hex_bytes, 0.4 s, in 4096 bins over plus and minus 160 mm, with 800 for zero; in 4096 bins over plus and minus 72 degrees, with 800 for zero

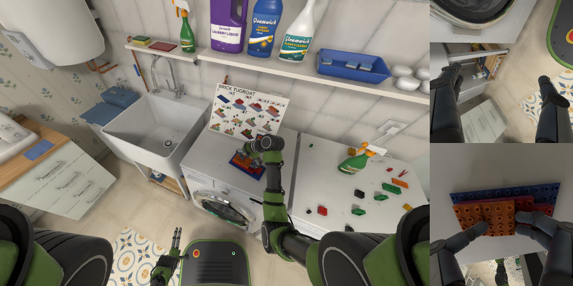R 178 709 428, -1 100 1, 81 2 -59, 41, tips 0 -29 129, 12 29 131, -12 29 131. L -220 1083 95, 0 69 72, 0 72 -69, 126, tips 0 75 145, 12 -74 147, -12 -74 147. Base. Head 0 52. Camera 1595, 0 78 62, 100 0 0

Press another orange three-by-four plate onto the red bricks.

8066DC7BD85E7F97EBA4F800800800800810801800810801800800800800800800000800800800800800800800800800800800800800800
